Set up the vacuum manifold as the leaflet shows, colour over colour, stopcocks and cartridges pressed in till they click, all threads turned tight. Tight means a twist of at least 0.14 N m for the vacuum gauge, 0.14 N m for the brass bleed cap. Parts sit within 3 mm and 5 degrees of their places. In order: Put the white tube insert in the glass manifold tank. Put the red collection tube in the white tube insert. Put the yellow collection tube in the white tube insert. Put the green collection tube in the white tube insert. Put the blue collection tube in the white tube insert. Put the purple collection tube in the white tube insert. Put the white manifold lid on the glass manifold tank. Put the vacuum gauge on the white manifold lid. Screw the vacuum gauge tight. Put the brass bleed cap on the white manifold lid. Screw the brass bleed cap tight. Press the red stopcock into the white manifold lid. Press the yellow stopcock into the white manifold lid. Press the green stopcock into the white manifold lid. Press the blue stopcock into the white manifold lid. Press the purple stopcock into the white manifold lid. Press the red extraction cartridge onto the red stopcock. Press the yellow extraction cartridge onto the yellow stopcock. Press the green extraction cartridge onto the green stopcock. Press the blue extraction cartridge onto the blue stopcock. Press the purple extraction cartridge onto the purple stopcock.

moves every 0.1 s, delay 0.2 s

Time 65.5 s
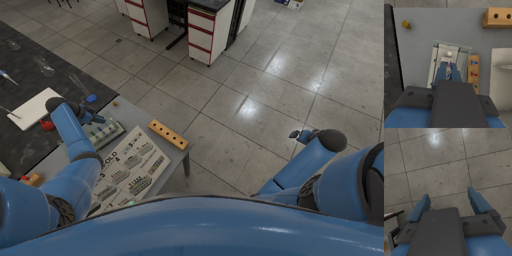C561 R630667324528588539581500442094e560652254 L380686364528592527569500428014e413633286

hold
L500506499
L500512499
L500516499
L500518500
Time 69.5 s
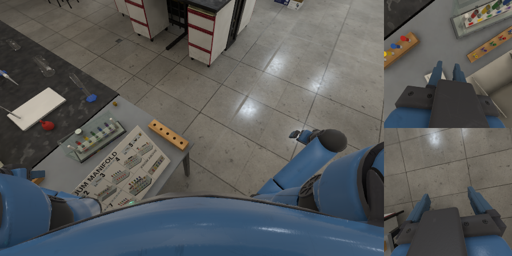C561 R630667324528588539581500442094e561652254 L341670284493595529597500524029e415646251

L527512445498482499500
L528519449498483499500
L528526453498484499500
L525533460498487499500
L520539469499490499500
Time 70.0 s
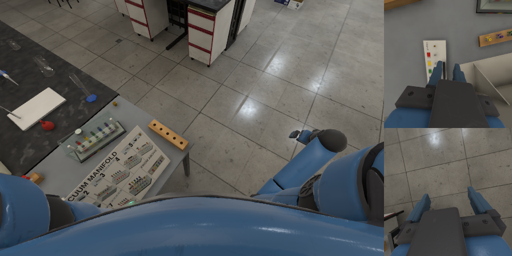C561 R630667324528588539581500442094e560652254 L355677254485596522583500556029e436651242

L514545479499493499500
L508547487499496500500
L504539493499498500500
L502528498
L501516500
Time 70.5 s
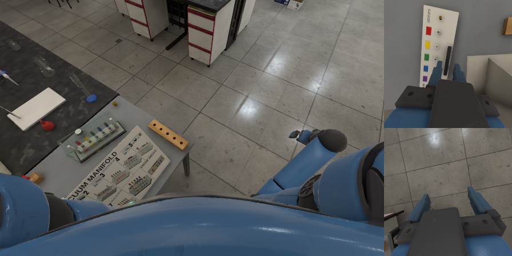C561 R630667324528588539581500442094e560652254 L364700240483597518573500568029e452652243

L500507500
hold
hold
hold
L499508501500499500500
L499517502
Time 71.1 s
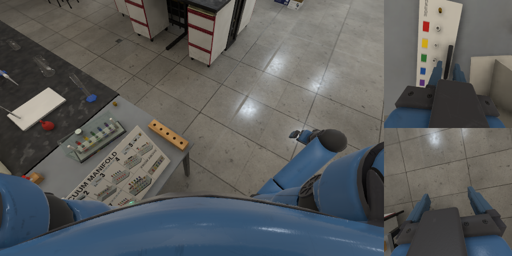C561 R630667324528588539581500442094e560652254 L364706240483597518573500568029e453652243

L499519502
L500516500
L500510500
hold
hold
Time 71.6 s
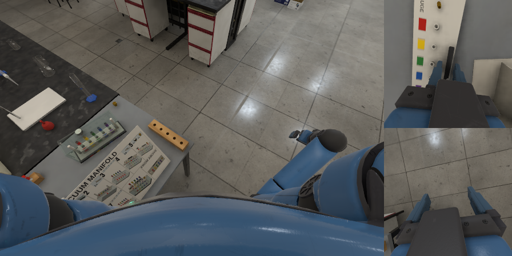C561 R630667324528588539581500442094e560652254 L364714240483597518573500569029e453652243

hold
L500499500500500500471
hold
L500500500
hold
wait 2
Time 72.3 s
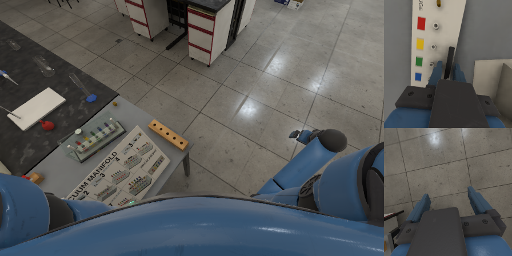C561 R630667324528588539581500442094e560652254 L363715240483597518572500569024e452652243

hold
hold
L500491500
L500477500
L497462502
L494452505
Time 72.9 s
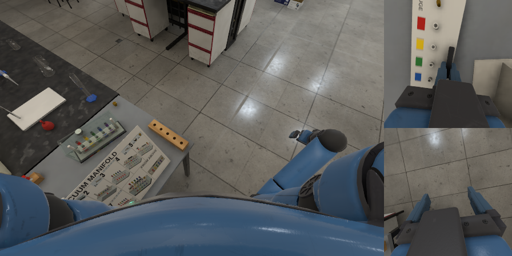C561 R630667324528588539581500442094e560652254 L364713241483597518572500569012e453652243

L490451510
L485454516
L478458522501499500500
L473462527501498500500
L470469532500498501500
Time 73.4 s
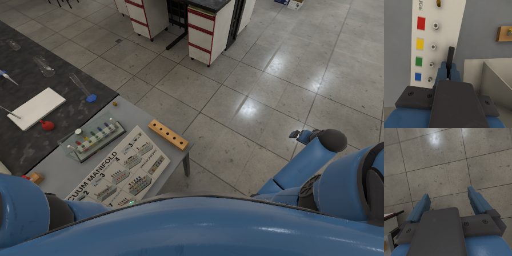C561 R630667324528588539581500442094e560652254 L359690245483597517572500569012e447652242

L468474536500497501500
L468479538500495501500
L468483541500493501500
L471487543500491501500
L473490545501490501500
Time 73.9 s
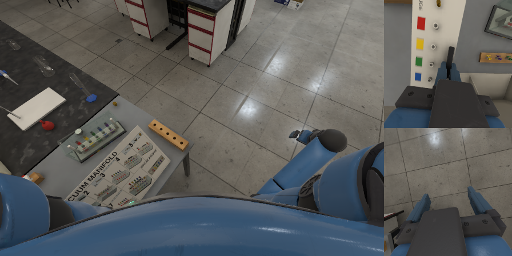C561 R630667324528588539581500442094e561652254 L343674263483597516568500574012e426649245

L477491548501488501500
L482491550500485501500
L488491551500483501500
L496492551500481501500
L503492551500479501500
